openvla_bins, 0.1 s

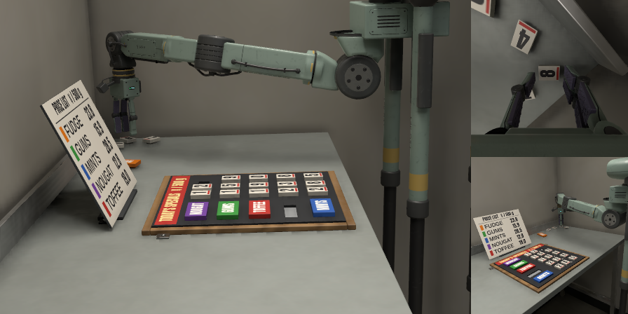R -315 -85 2285, 3 97 23, -62 -16 77, 52. Base. Camera 485, -4 -97 -23

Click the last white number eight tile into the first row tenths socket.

129 131 128 128 128 128 110 128 128 128
